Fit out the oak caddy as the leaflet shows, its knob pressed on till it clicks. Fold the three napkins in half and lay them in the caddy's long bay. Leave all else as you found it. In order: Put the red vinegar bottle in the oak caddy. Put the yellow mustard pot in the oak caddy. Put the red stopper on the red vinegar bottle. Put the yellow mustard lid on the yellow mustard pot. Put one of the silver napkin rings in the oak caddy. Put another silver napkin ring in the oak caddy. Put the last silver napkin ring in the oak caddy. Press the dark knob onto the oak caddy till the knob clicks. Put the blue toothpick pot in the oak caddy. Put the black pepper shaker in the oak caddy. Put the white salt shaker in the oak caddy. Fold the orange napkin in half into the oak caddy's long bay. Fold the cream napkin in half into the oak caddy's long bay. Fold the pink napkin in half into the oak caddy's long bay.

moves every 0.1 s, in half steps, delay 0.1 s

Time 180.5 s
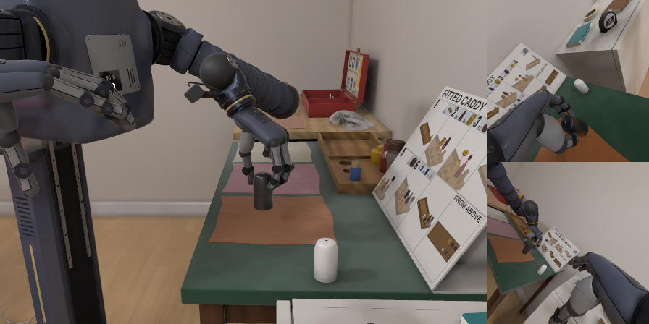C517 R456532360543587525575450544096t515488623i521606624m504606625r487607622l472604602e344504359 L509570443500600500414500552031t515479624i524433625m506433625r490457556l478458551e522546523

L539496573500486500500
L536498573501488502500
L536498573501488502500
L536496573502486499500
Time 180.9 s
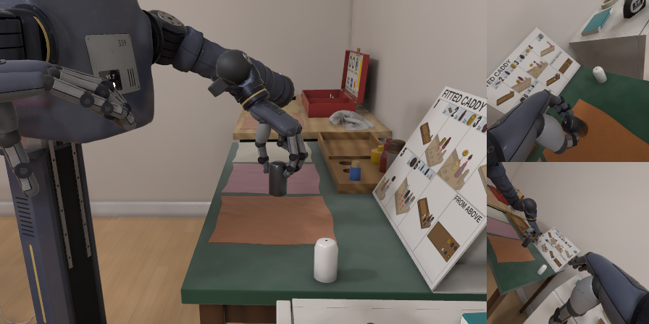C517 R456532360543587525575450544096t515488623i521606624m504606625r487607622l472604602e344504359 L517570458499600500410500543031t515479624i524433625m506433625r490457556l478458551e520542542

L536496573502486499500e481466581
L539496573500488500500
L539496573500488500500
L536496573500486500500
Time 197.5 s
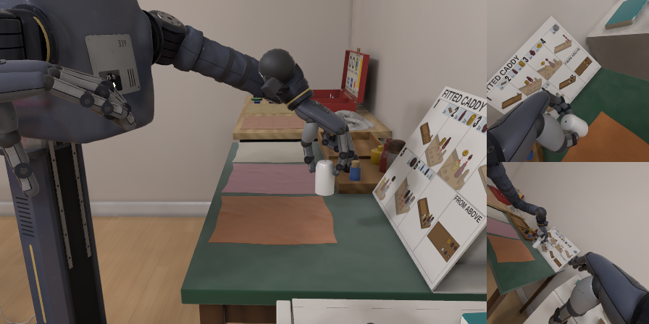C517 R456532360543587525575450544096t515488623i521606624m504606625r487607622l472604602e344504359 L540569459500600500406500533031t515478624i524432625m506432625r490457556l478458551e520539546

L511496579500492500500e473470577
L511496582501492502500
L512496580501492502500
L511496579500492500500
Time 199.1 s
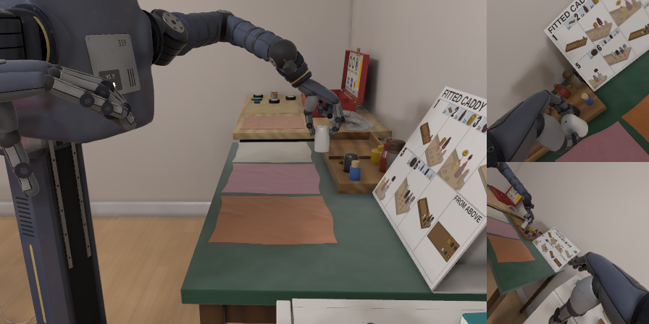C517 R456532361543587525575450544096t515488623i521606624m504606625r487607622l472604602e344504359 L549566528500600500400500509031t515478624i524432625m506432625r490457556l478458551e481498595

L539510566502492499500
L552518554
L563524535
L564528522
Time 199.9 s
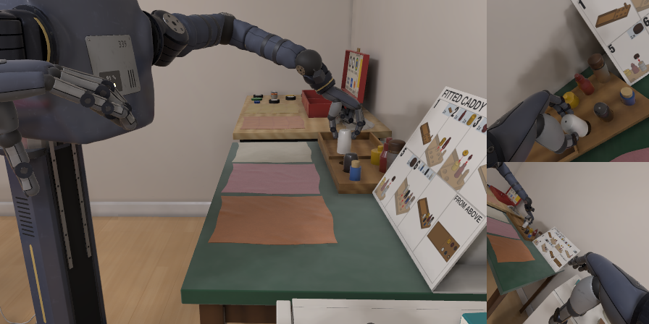C517 R456532361543587525575450544096t515488623i521606624m504606625r487607622l472604602e344504359 L569575546500600500400500504031t515478624i524432625m506432625r490457556l478458551e484502594

L500518500
L500510500t500486497m501506498
hold
hold
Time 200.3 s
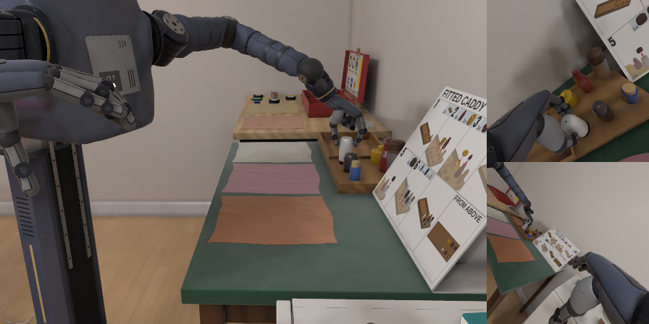C517 R456532361543587525575450544096t515488623i521606624m504606625r487607622l472604602e344504359 L570580546500600500400500504031t514478624i524432625m506432625r490457556l478458551e485504594

hold
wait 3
L500500500
L500502500
L502506499t502486497
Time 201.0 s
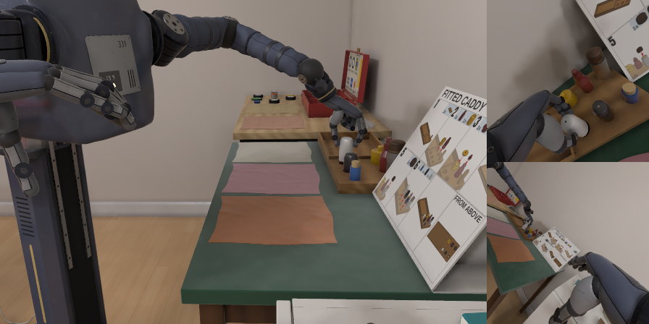C517 R456532361543587525575450544096t515488623i521606624m504606625r487607622l472604602e344504359 L570580546500600500400500504031t514478624i524432625m507432625r490457556l478458551e485504594

L503508500
L501508502
L500508500
L499508498
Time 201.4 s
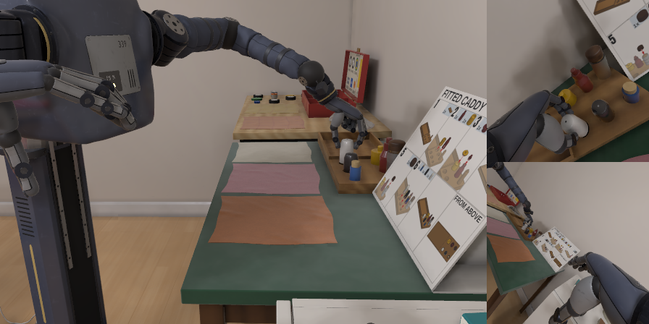C517 R456532361543587525575450544096t515488623i521606624m504606625r487607622l472604602e344504359 L570582546500600500400500504031t514478624i524432625m507432625r490457556l478458551e486505594

L500508500
L500508500
L500510500t503485497m499507498
L500510500
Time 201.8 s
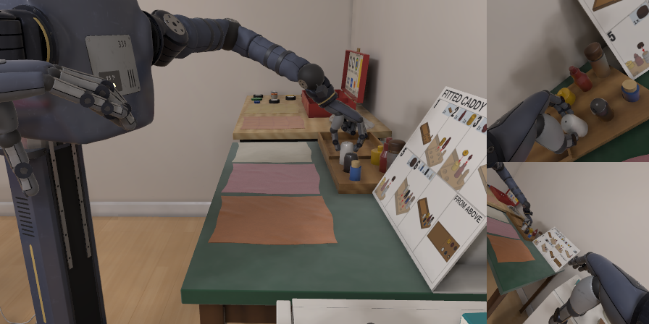C517 R456532361543587525575450544096t515488623i521606624m504606625r487607622l472604602e344504359 L570584546500600500400500504031t514478624i524432625m507432625r490457556l478458551e486506593

L500508500
L499506498
L500506500
L500504500
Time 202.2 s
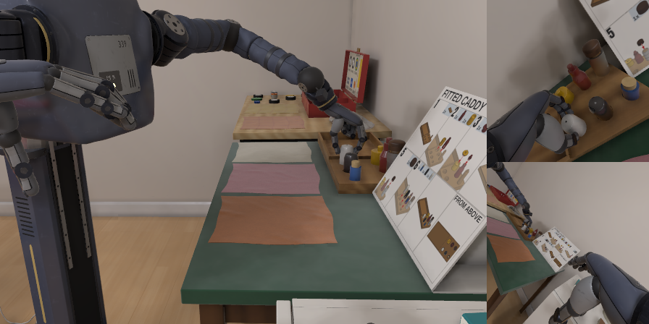C517 R456532361543587525575450544096t515488623i521606624m504606625r487607622l472604602e344504359 L570586546500600500400500504031t515478624i524432625m506432625r490457556l478458551e487506593

hold
hold
L500500500t501489498i499506498m500505498
Lt500496500i500502500m500502500
Lt500501500i500499500m500499500
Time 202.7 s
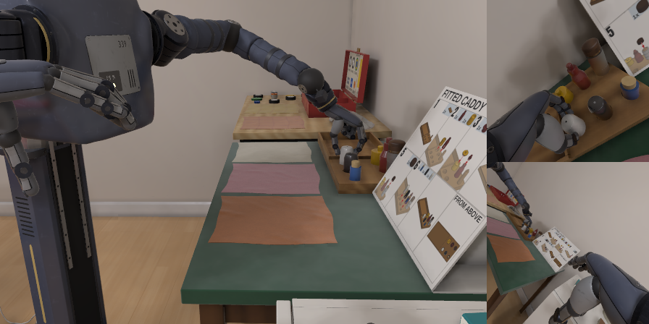C517 R456532361543587525575450544096t515488623i521606624m504606625r487607622l472604602e344504359 L570586546500600500400500504032t515478624i524432625m506432625r490457556l478458551e487507593

Lt500502500i500498500m500498500
Lt500503500i500497500m500496500
Lt500504500i500496500m500496500
Lt500508500i500490500m500490500r500502504l500502504
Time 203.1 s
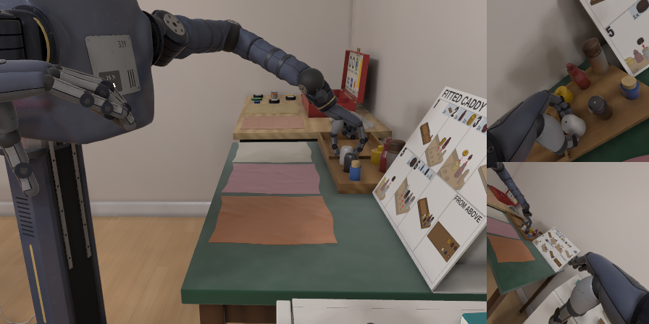C517 R456532361543587525575450544096t515488623i521606624m504606625r487607622l472604602e344504359 L570586546500600500400500504038t515482625i524429625m506429626r490457556l478458551e487507593

Lt500505500r500501503l500501503
Lr500502507l501502506
Lr500501504l500501503
Lr500500504l500500503
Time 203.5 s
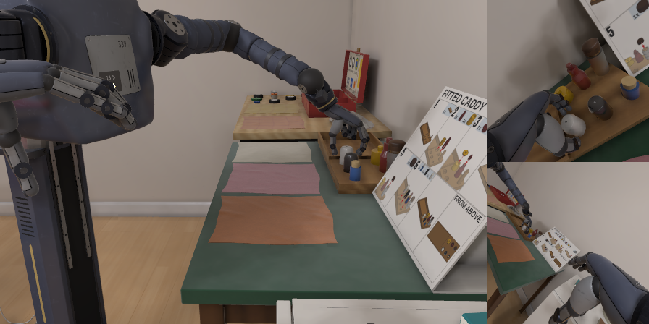C517 R456532361543587525575450544096t515488623i521606624m504606625r487607622l472604602e344504359 L570586546500600500400500504052t515487625i524420625m506420626r490459561l479460555e487507593

Lr500500502l500500502
Lr500500502
hold
Lr500501502l500500501
L500494500
L500488500
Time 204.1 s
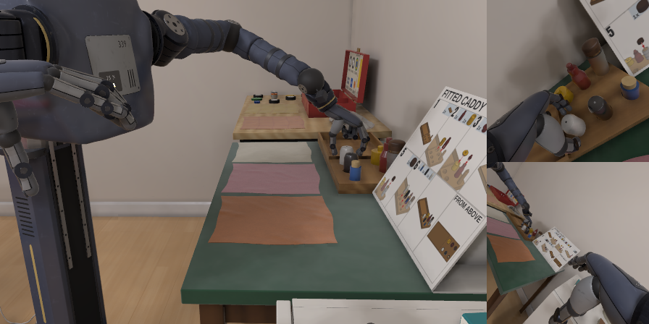C517 R456532361543587525575450544096t515488623i521606624m504606625r487607622l472604602e344504359 L570586546500600500400500504053t515487625i524420625m506420626r490459565l478460559e487507593

L500478500
L499470498l501501501
L499460498
L500454500
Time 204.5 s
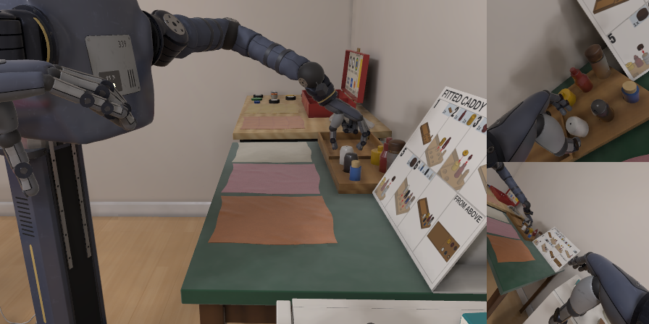C517 R456532361543587525575450544096t515488623i521606624m504606625r487607622l472604602e344504359 L570581546500600500400500504053t515487625i524420625m506420626r490460566l479461559e486505594

L500456503
L500466500498500501500
L500476500
L500486500
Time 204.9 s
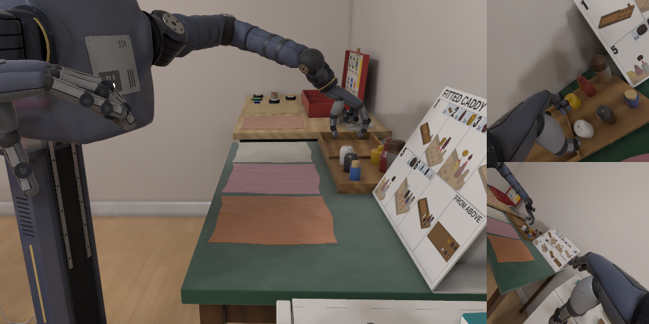C517 R456532361543587525575450544096t515488623i521606624m504606625r487607622l472604602e344504359 L570573546500600500400500504053t515487625i524420625m506420626r490460566l479461560e484502594

L500494500
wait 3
Rr500499500
Ri501500500m501500500r500480501l501492504
Ri502500500r501448487l503463506
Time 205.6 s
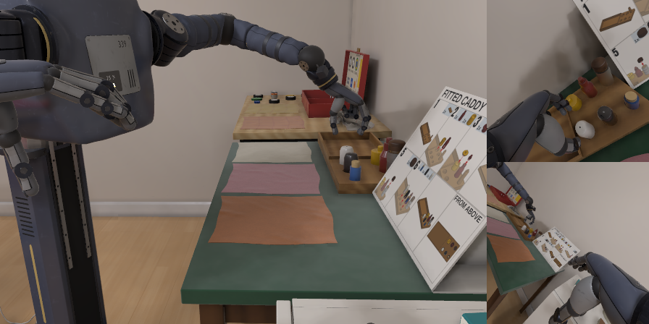C517 R456532361543587525575450544096t515488623i521606624m504606625r487606622l472604602e344504359 L570571546500600500400500504053t515487625i524420625m506420626r490460566l479461560e484502595

Ri502500500m502500500r502437457l507439486
Rr502458447l506447460
Rr502486461l505473456
Rr501499487l501496474
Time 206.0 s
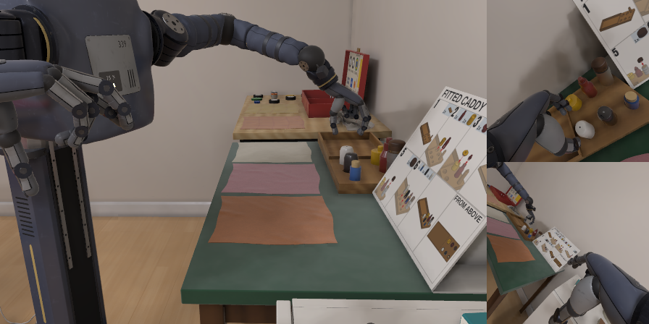C517 R456532361543587525575450544096t515488623i523606624m506606625r489541583l478543590e344504359 L570571546500600500400500504053t515487625i524420625m506420626r490460566l479461560e484502595

Rr500500498l500500491
Rt500504501i501493501m500496500r500500497l500501494 Lt500497500i500503500m500502500
R504500502500502500500t500512501i501485501m500488500l500500496 L496498498t501493499i499504500m500504499r500500499l500500499
R506502505500504503500i500486501m500488500 L491494494t500497500i500502500m500502500r499500500l500499500
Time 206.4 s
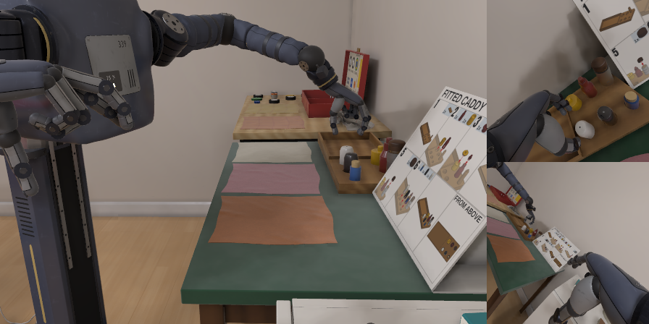C517 R456532361543587525575450544096t515489623i523604625m506606625r490540569l479539562e344504359 L570572546500600500400500504052t515487625i524420625m506420626r490460566l479461560e484502595

R513506510501506504500t500513500i500489500m500488500 L483490488500502500500t500492499i500504499m500505499r500500499l500500499
R521506515499508506500t500512500i500489500m500488500 L476488481500504500500t500502500i500499500m500499500r500500501l500500501
R530508520499512506500t500514500i500489500m500488500 L465484473500506500500t500502500i500499500
R538512524499516508500t500506500i500496500m500488500 L459478468500506500500
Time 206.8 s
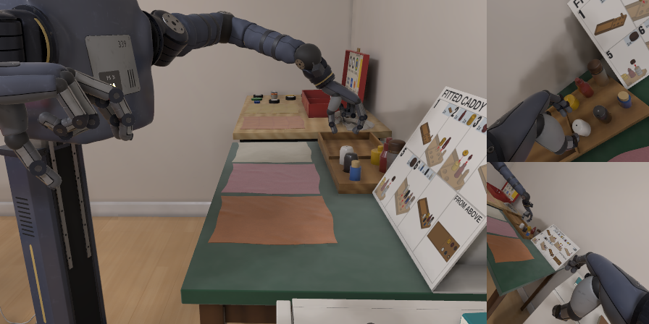C517 R459533362542588523578453541068t515505624i524586626m506590625r490540566l479539560e345503358 L567570543500600500400500506041t515480624i524424625m506425625r490460566l479461559e482500595

R544514529498518511500t500504500i500496500m500495500 L451474461500506500500
R548514534500520513500t500503500m500496500 L445474453500508500500
R552516536500524513500t500504500i500497500 L445480446500508500500
R553516538500524513500m500497500 L449486441498508501500
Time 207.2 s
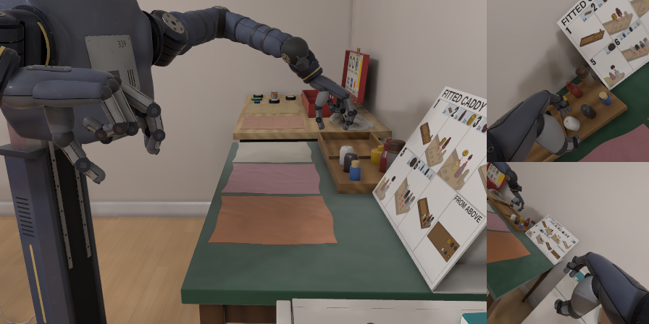C517 R468536368537591517586460530052t515513624i524579626m506579625r490540566l479539560e351499353 L556565535500600500401500511047t515484624i524422625m506422625r490460567l479461560e479496596

R554516540500522513500t500512499i499493499m500493499r500501498l500501498e567504456 L456494433497510502500
R555516537500522513500t500501500i500499500m501500500r500501500l501500500 L462500431496510501500
R555516534500524513500i500501500m500502500l501500500 L463506430494508502500
R555514531498526511500r500500501l500500501 L462508429494508502500
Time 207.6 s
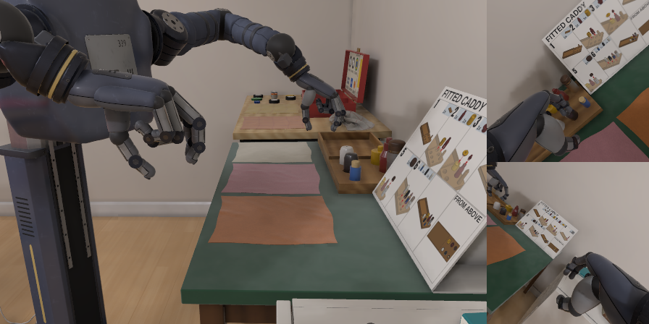C517 R479540377529595512594469516038t515521624i523574625m506574625r490541565l479539559e366501343 L547563521500600498401501517047t515484624i524422625m506422625r490460567l479461560e482499595

R554514532498524511500 L464508427496508501500
R551516535498524511500 L465508429496508501500
R546518535498524511500 L465508429496508501500
R539522536500522513500 L464508427496508501500e548554467
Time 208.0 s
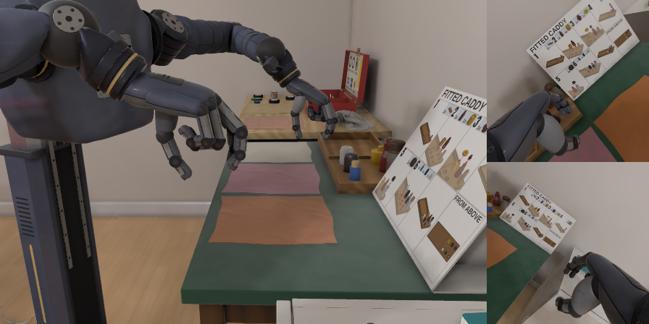C517 R490544383522597507597478499046t515516624i524577625m506578625r490541566l479539560e389516336 L539565506499600495403501523047t515484624i524422625m506422625r490460567l479461560e490509591

R532526536501520512500 L464506427494508502500
R524528539500520510500 L464506427493508500500
R516532538503518508500 L462508429494508499500
R509534538506516505500 L463508430496510501500
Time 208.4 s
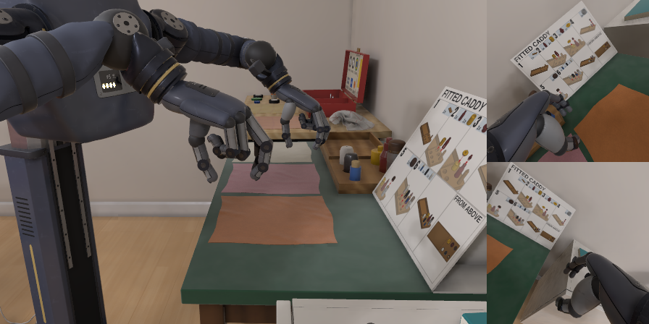C517 R497549391515599504598486483046t515516624i524577625m506578625r490541566l479539560e410526337 L531566490498600490404501528047t515484624i524422625m506422625r490460567l479461560e500521583

R500538540508514504500 L465506429496510501500
R494542542508514504500 L464508427496508501500
R491544542508514504500 L464508427496508501500
R488544541508514504500 L466506431496508501500
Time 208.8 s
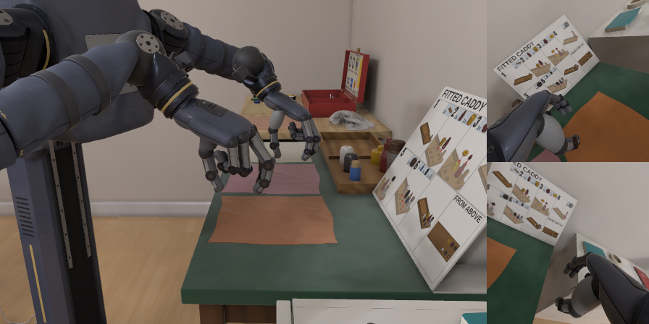C517 R497557400512599508595491472046t515516624i524577625m506578625r490541566l479539560e420533341 L523568474497599487406502535047t515484624i524422625m506422625r490460567l479461560e509534569

R487538537507512502500e520528517 L469506438496506501500e526534434
R489534533507510502500e518524514 L472506446496506501500
R492528526507508502500e514518512 L477504455497506500500
R493522520504508502500e513510508 L482502466497504500500
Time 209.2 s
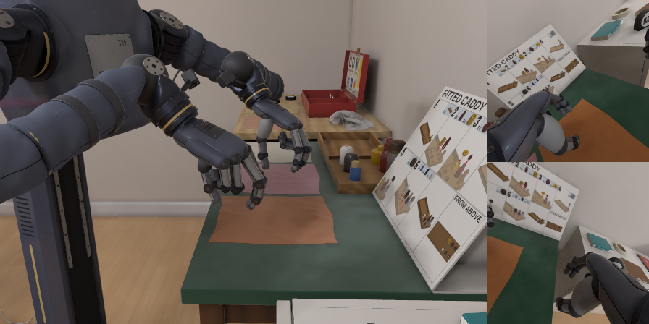C517 R495566408511599512593494463046t515516624i524577625m506578625r490541566l479539560e424540345 L517569460496599484408503539047t515484624i524422625m506422625r490460567l479461560e515543554

R495514514 L488502477
R497508510501502502500 L492502486
L496500495500502500500
L499500498
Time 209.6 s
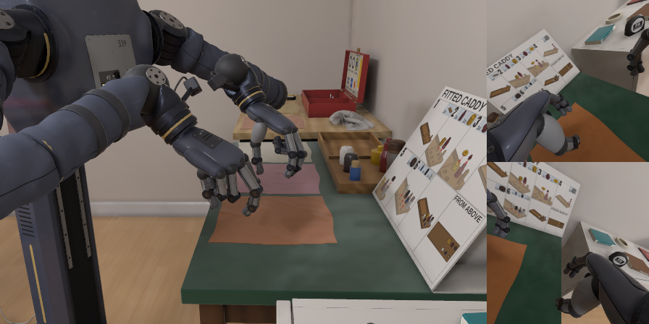C517 R494569412510598514591497459046t515516624i524577625m506578625r490541566l479539560e426542347 L514570455496599483409503541047t515484624i524422625m506422625r490460567l479461560e516546548

hold
hold
B500500501
B500500509
B500500524
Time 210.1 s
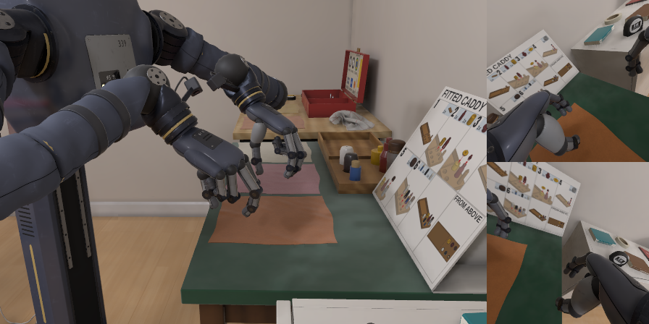C517 R494570412510598514591497459046t515516624i524577625m506578625r490541566l479539560e427542347 L514570455496599483409503542047t515484624i524422625m506422625r490460567l479461560e516546548

R501500502 L500500503 B500500541
L501500504 B500500554
R501500504 L501500504 B500500564
B500500568
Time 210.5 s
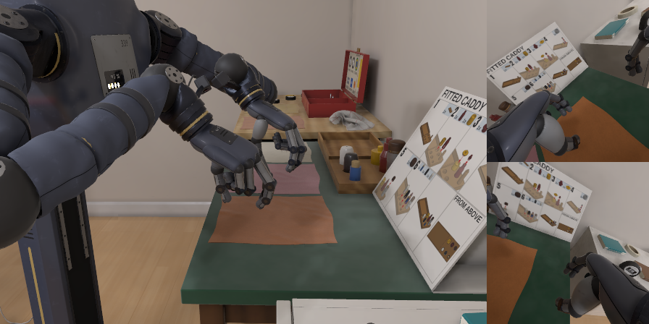C517 R500570421508598515595497469046t515516624i524577625m506578625r490541566l479539560e440542349 L515570466498599483405503532047t515484624i524422625m506422625r490460567l479461560e508546559

B500500568
B500500562
B500500552
B500500538
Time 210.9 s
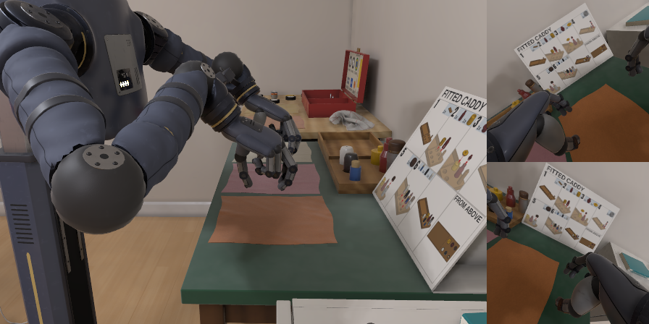C517 R509570440505598517599497488046t515516624i524577625m506578625r490541566l479539560e465542358 L515570487501599483401503512047t515484624i524422625m506422625r490460567l479461560e489546577

B500500522
hold
R499500496 L499500496
L500500497
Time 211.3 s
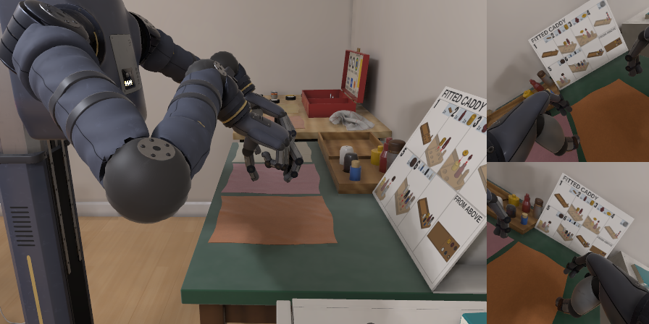C517 R512570448504599517600497496046t515516624i524577625m506578625r490541566l479539560e474542362 L514570495503598483400503505047t515484624i524422625m506422625r490460567l479461560e481546583

hold
hold
hold
R500504500 L500504500
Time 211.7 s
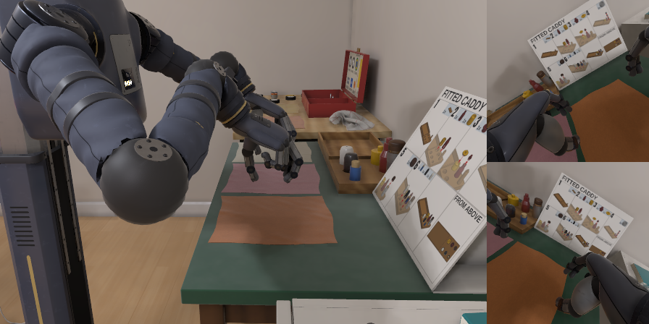C517 R512570447504598517600497496046t515516624i524577625m506578625r490541566l479539560e473542362 L514570495502599483400503505047t515484624i524422625m506422625r490460567l479461560e482546582

R500510500 L500510500
R500518500 L499518498
R500526500497500500500 L499526498503500500500
R500536500 L500536497
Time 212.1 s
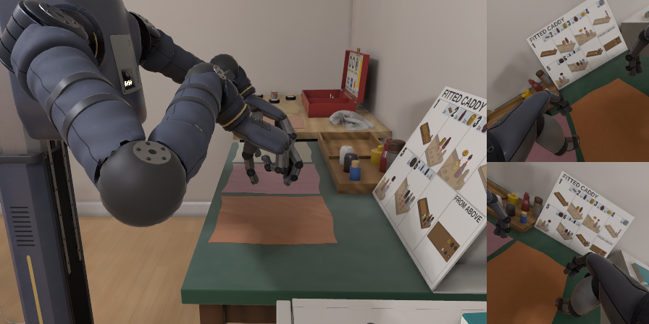C517 R512572447504598517600497496046t515516624i524577625m506578625r490541566l479539560e473543362 L514572495502599483400503505047t515484624i524422625m506422625r490460567l479461560e481547582

R501544502498500501500 L502544499
R502548499497500500500 L499548498503498500500
R501550502497500500500 L499548498
R500550500497500500500 L500548497503500500500
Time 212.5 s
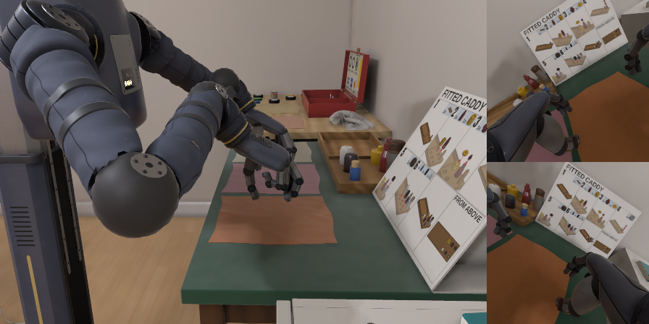C517 R512581447504599515600497496046t515516624i524577625m506578625r490541566l479539560e470546362 L514581494502599485400503504047t515484624i524422625m506422625r490460567l479461560e478550582

R502546499497500500500e492510503 L502548499
R502538499498500501500 L500540497502500499500
R503530500498500501500 L500530500502498499500e496506498
R500522500 L499520498
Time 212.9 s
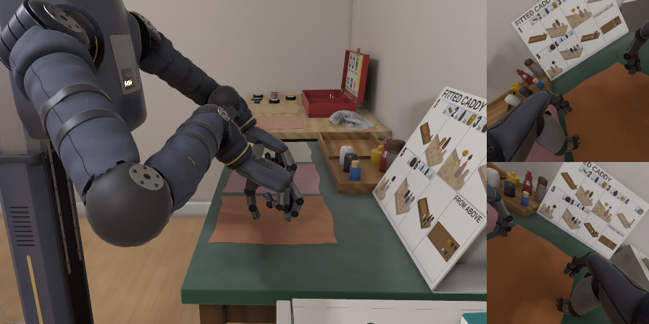C517 R512590447503599513600497496046t515516624i524577625m506578625r490541566l479539560e468549363 L514591494502599487400503504047t515484624i524422625m506422625r490460567l479461560e475554581

R498514501 L500512500
L500506500
R500500500
hold
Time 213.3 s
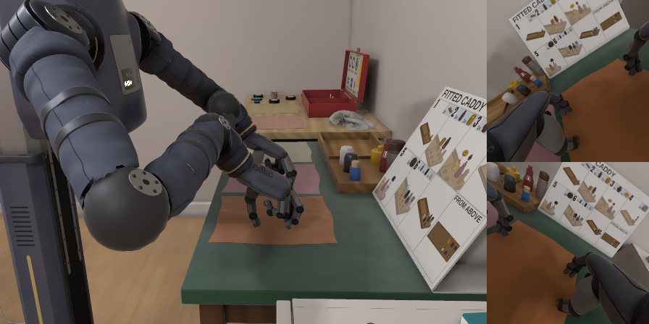C517 R512594447503599512600498496046t515516624i524577625m506578625r490541566l479539560e467551363 L514594494502599487400503504047t515484624i524422625m506422625r490460567l479461560e475554581

R500500500
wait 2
L500502500
R500502500
R500506500 L500506500
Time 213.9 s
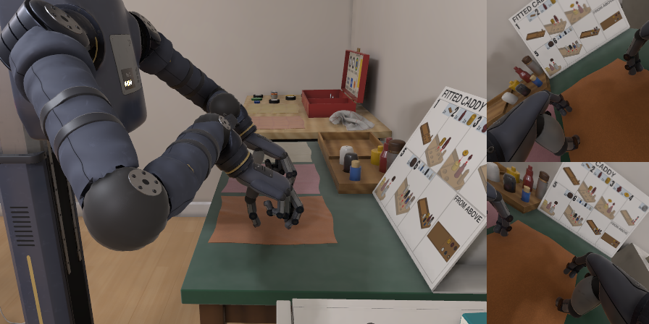C517 R512594447503599512600497496046t515516624i524577625m506578625r490541566l479539560e467551363 L514594494502599487400503504047t515484624i524422625m506422625r490460567l479461560e475554581

R500510500 L500508500
R500512500 L500512500
R500512500 L500514500
R500512500 L500512500
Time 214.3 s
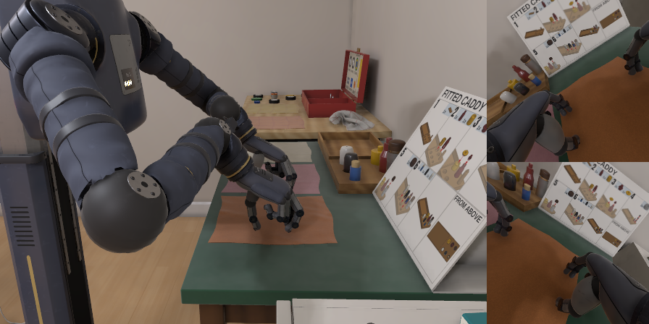C517 R512596447503599513600498496046t515516624i524577625m506578625r490541566l479539560e467551363 L514596494502599487400503504047t515484624i524422625m506422625r490460567l479461560e474555581

R500510500 L500510500
R500508500
L500504500
hold
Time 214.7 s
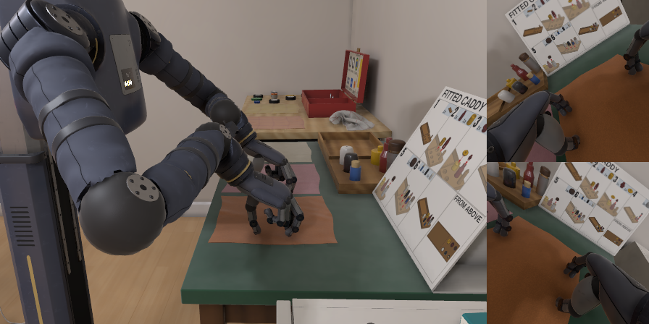C517 R512598447503599512600498496046t515516624i524577625m506578625r490541566l479539560e466552363 L514598494502599487400503504047t515484624i524422625m506422625r490460567l479461560e474556581

R500500500
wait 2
R500502500
R500504500 L500502500
R498506501 L499504498
R498506501 L499504498
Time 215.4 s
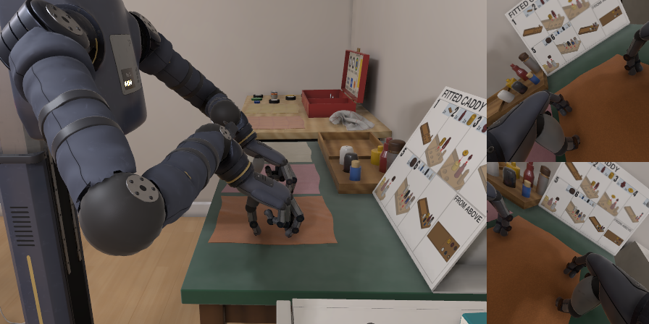C517 R512599447503599513600497496046t515516624i524577625m506578625r490541566l479539560e466552363 L514598494502599487400503504047t515484624i524422625m506422625r490460567l479461560e473556581

R500506500 L500502500
R500508500 L500504500
hold
Rm501500500 L500504500
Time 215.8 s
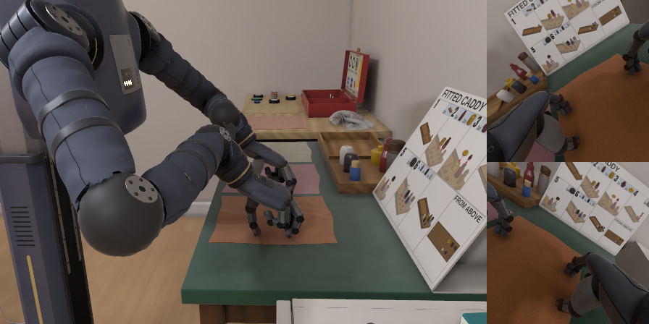C517 R512599447503599513600497496046t515516624i524577625m506578625r490541566l479539560e466552363 L514599494502599487400503504047t515484624i524422625m506422625r490460567l479461560e473556581

R500506500
L501506502
hold
Lt500501500
hold
Rm500500501 Lt500501501
Rt500499501
R500506500498500501500 L500506500501500502500t500501501
L500506500
R500508500501500504500m499500500 L503506500502500503500t500502500
